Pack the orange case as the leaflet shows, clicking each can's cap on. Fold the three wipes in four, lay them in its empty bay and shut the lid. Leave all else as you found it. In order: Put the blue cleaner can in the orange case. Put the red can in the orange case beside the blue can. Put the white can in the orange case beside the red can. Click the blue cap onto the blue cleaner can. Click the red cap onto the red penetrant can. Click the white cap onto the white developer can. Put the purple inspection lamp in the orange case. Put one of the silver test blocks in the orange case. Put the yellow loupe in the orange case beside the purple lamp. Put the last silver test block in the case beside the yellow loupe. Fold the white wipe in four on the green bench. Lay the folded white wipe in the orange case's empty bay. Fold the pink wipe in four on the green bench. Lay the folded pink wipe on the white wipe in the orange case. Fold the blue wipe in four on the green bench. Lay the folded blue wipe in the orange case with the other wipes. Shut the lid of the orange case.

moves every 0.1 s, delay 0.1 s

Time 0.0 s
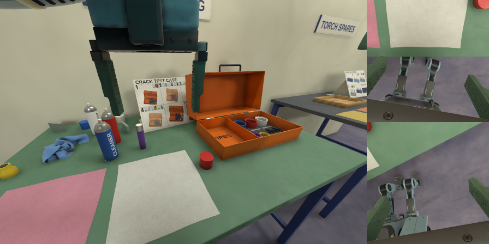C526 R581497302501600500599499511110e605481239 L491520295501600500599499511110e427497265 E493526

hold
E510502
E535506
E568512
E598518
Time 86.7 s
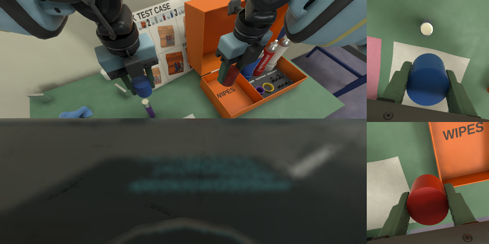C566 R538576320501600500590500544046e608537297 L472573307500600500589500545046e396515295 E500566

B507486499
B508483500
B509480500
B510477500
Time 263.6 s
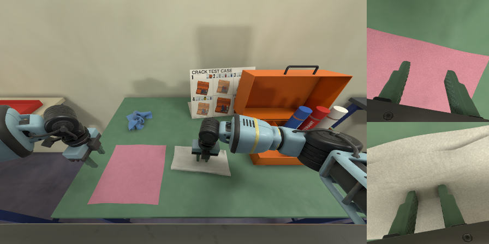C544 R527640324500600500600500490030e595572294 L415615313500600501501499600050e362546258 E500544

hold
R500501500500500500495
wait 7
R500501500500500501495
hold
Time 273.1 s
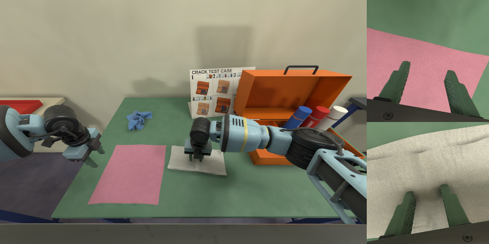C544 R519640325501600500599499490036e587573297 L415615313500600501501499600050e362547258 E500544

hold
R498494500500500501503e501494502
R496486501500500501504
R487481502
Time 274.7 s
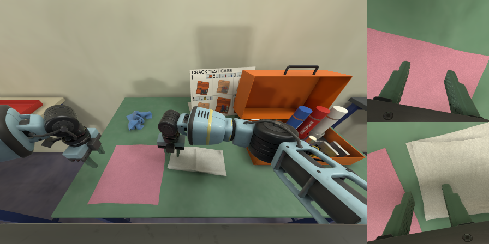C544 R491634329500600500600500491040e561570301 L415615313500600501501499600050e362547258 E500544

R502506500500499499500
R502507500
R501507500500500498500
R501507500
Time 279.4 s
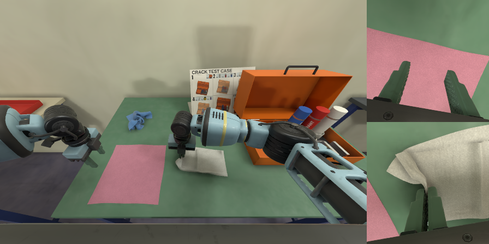C544 R504633327500600499600500492004e574570301 L415615313500600501501499600050e362547258 E500544

R516487499
R516487498
R516487498
R515488499500501500500
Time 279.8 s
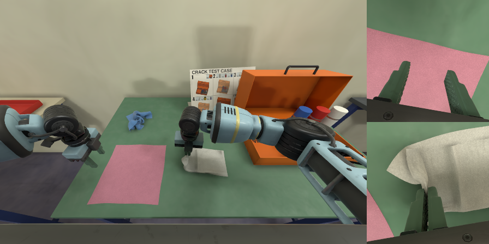C544 R510627326500600500600500491004e581566300 L415615312500600501501499600050e362546258 E500544

R516488499
R516488498
R516488498500501500500
R515490498
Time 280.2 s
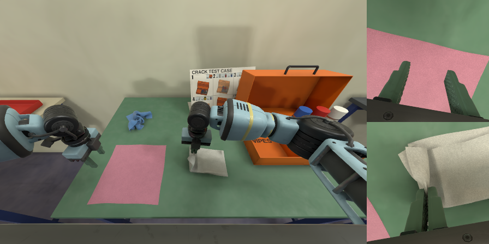C544 R517622325499600500599501489004e588564299 L415615312500600501501499600050e362546258 E500544

R515494498500501502500
R515503499500500504500
R515509499500500506500
R514512499500500506500
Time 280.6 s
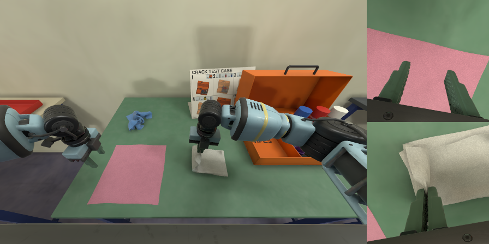C544 R523622325495600500599505489004e594564296 L415615312500600501501499600050e362546258 E500544

R513512498501500506500e521505488
R511509498501500505500
R508506499500500504500
R504504500
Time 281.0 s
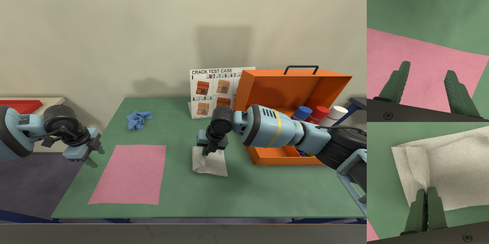C544 R528626324487599501598513489004e604567291 L415615313500600501501499600050e362547258 E500544

hold
hold
hold
R503502499
R506504499
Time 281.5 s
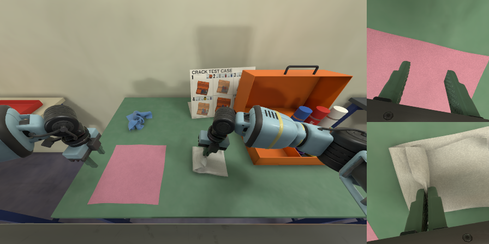C544 R529627324486599501598514489004e604567291 L415615313500600500501499600050e362547258 E500544

R509506499500501501500
R512507499
R513508499500501500500
R513508499
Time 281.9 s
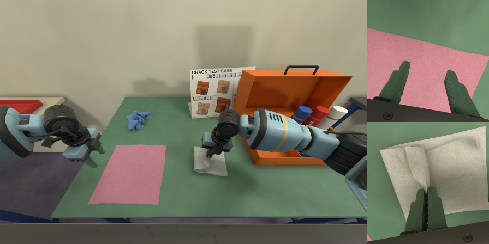C544 R534630323486599501598514487004e608569288 L415615313500600501501499600050e362547258 E500544

R513509498
R513509498500501500500
R512509498
R512509499
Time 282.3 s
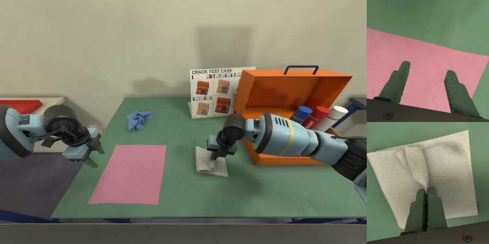C544 R539634322486599502598514486004e612570284 L415615313500600501501499600050e362547258 E500544

R512510499
R511510499
R509509499
R507506499
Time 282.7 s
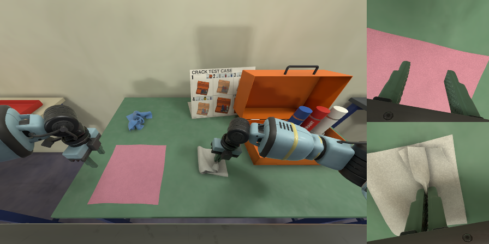C544 R544638322486599502598514486004e615571281 L415615313500600501501499600050e362547258 E500544

hold
R501501500
hold
hold
R502500500500500497510
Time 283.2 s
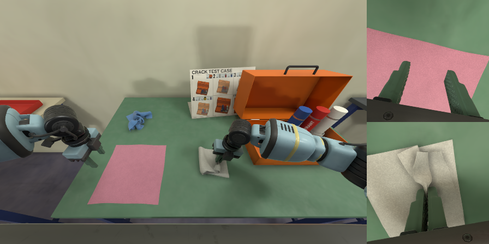C544 R545639322486599501598514486004e616571281 L415615313500600501501499600050e362547258 E500544

R504500500500500494519
R506501500499500491500
R508500500499500490500e492493509
R509500499500500493500
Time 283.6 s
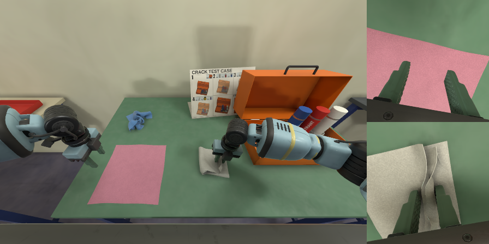C544 R547639321496600500599504487023e614571283 L415615313500600500501500600050e362547258 E500544

R509500499
R509501499
R508501499
R506500499
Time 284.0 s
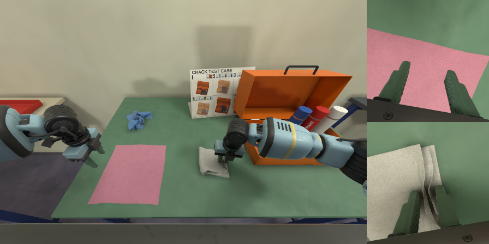C544 R551639321500600501599500486023e615569283 L415615313500600501501499600050e362547258 E500544

R504500500
R503500500
hold
R500500500
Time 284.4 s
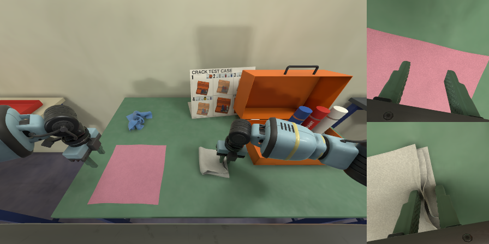C544 R553639321500600500599500486023e616569282 L415615313500600501501499600050e362547258 E500544

hold
R500500500
R502500500
R505500500
R507500499
R509500499
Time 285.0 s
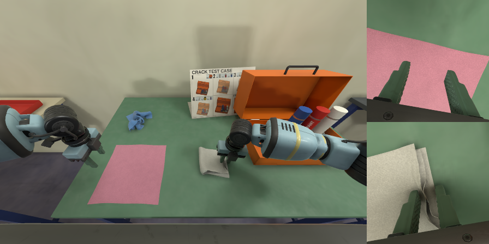C544 R554639321500600500599500486023e617569281 L415615313500600501501499600050e362547258 E500544

R510500499499500500500
R510501499
R508501499
R506500500
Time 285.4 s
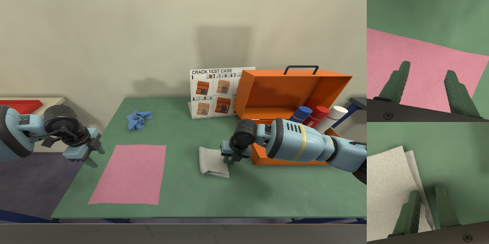C544 R558639320500600499599500487023e620568279 L415615313500600501501499600050e362547258 E500544

hold
R501500500
hold
hold
R502492499500500500504
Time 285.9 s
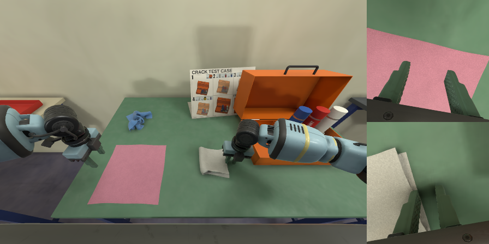C544 R559639320500600500599500486023e620568278 L415615313500600501501499600050e362547258 E500544

R504484499501499500507
R502481498501495499500
R499484496500490499500
R495488497500487500500
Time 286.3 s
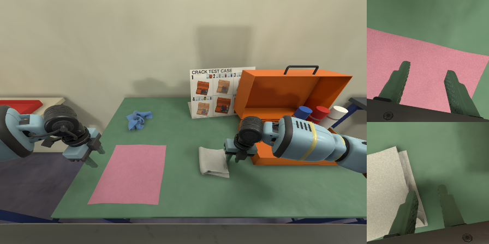C544 R560633319500600500600500492030e622565278 L415615313500600501501499600050e362547258 E500544

R493492497500485500503
R492494497500484499500
R492494497500484499500e496494506
R492493496500485500500
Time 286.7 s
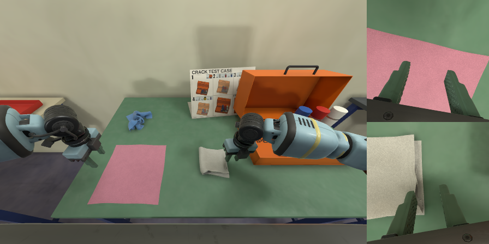C544 R557629318501600500599499514033e620563279 L415615313500600500501500600050e362547258 E500544

R492493496500485500504
R492493497500484500500
R492493497500484500500
R492494497500485500500
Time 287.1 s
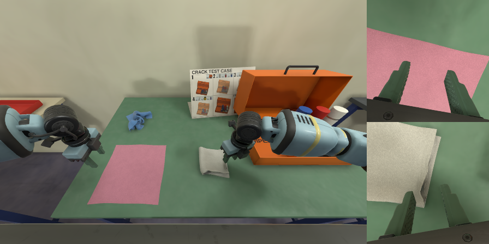C544 R554626317500600500594500534037e620562280 L415615312500600501501499600050e362546258 E500544

R492494497500485499503
R492494497500484499500
R493494497500484500500
R493496497500485500500
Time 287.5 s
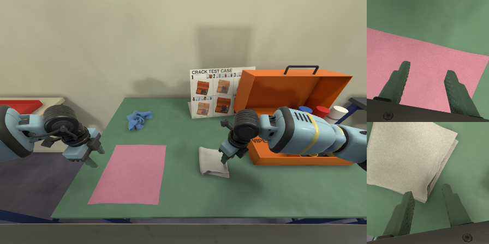C544 R550623315500600500582500558040e617561283 L415615312500600501501499600050e362546258 E500544

R493497497500485500503
R493499496500484500500e496496504
R493500496500484500500
R493500496500485500500
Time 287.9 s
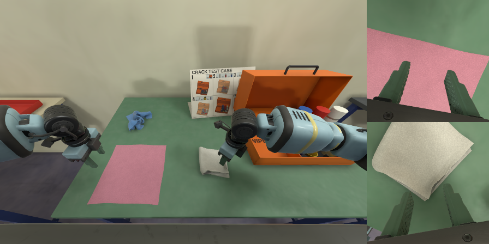C544 R547622314500600500566500575043e616560284 L415615313500600501501499600050e362546258 E500544

R493500496501485500500
R493500496501484500500
R493500497500484499504
R493500497500485499500
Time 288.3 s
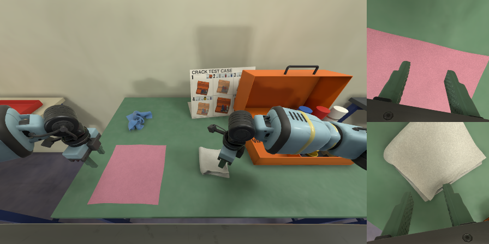C544 R544622312500600500546500589043e614560286 L415615313500600501501499600050e362546258 E500544

R494500496500485500504
R494500496500484500500
R493500496500485500500
R494500497500488500500
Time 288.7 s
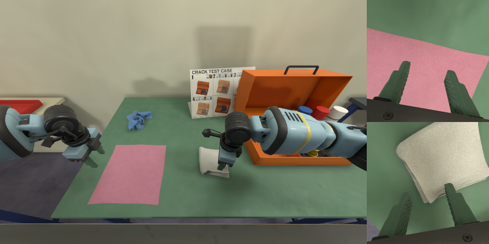C544 R541622311500600500527500596047e612560287 L415615313500600501501499600050e362546258 E500544

R496500498500491500500
hold
hold
R500500500500500500500
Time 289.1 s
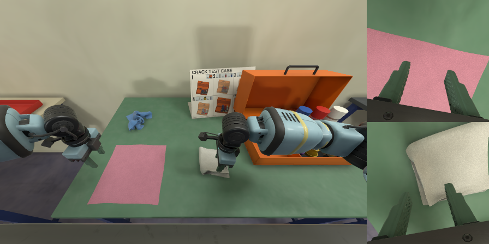C544 R539622310500600500514500599047e611560288 L415615313500600501501499600050e362546258 E500544

hold
R500503500
R499515499501500500500
R498528499503500500503e497511500
R497533499503500500500e496513500
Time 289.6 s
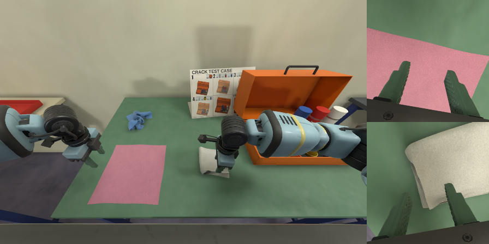C544 R539628310500600502514498599049e611562288 L415615312500600500501500600050e362546258 E500544

R497531499503500500500
R498519499
R499507500501500500500
hold
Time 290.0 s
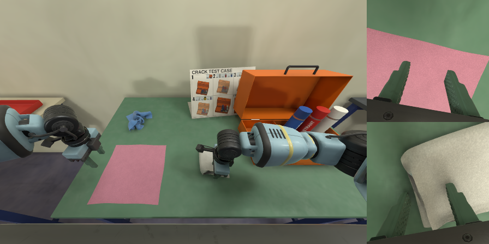C544 R538637310501600505514495599050e609566288 L415615312500600501501499600050e362546258 E500544

hold
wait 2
R500503500
R500506500
R500507500
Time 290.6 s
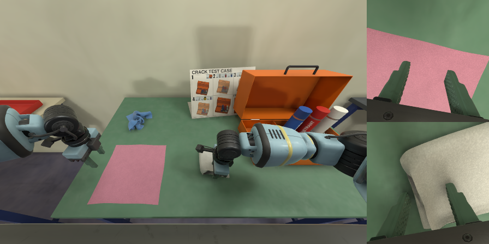C544 R538638310501600505514495599050e609567288 L415615312500600501501499600050e362546258 E500544

R500506500
R500504500
hold
hold
R500503501500500500494
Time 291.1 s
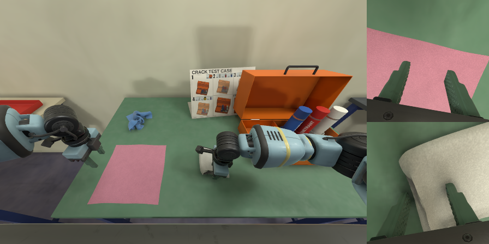C544 R538640310501600505514495599050e609568288 L415615313500600501501499600050e362547258 E500544

R500503502501500500489
R500502504501500500500
R501502506501500500494
R501502507
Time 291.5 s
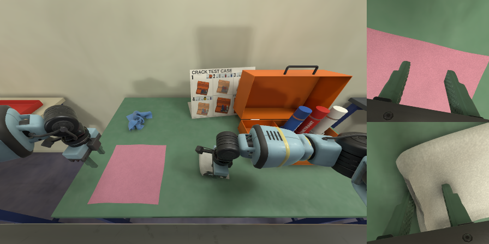C544 R538640310501600504513496599035e609568288 L415615313500600501501499600050e362547258 E500544

R501502506501500500493
R501502505
R500502504501500500494
R500502504
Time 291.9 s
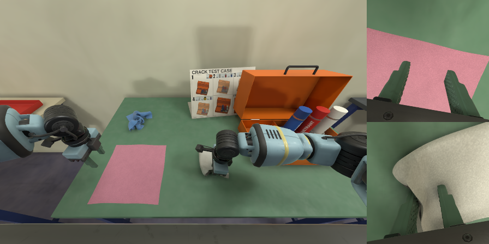C544 R539640312501600505513495599023e609568288 L415615313500600501501499600050e362546258 E500544

R501502503500500500494
R501502504
R501502503500500500494
R500502503
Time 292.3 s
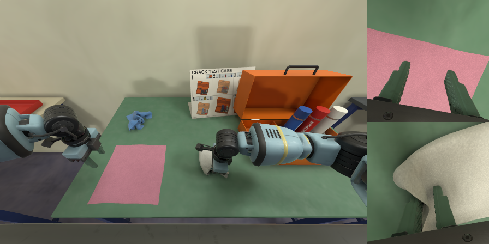C544 R539640313501600505513495599012e608568288 L415615313500600501501499600050e362547258 E500544

R501502503500500500496
R501502503
R501502503500500500495
R500502503
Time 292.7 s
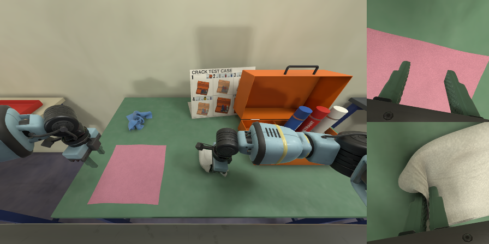C544 R539640314501600505513495599006e608568288 L415615313500600501501499600050e362547258 E500544

R500502503
hold
hold
hold
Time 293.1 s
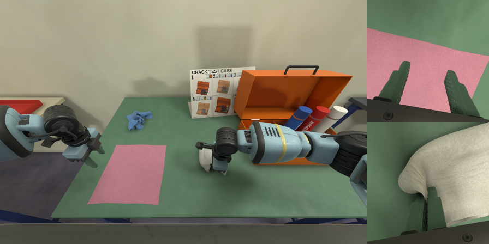C544 R539640315501600505513495599003e608567288 L415615313500600501501499600050e362546258 E500544

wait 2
R501500501499500500500
R501497502
R501492503498500500500
R501488503498500501500
R501488503498501501500
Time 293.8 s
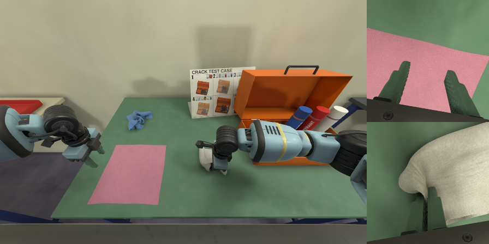C544 R539638315501600504513496599003e608567288 L415615312500600501501499600050e362546258 E500544

R501489503498500500500
R501490503498500500500
R500493502
R500497501499500500500
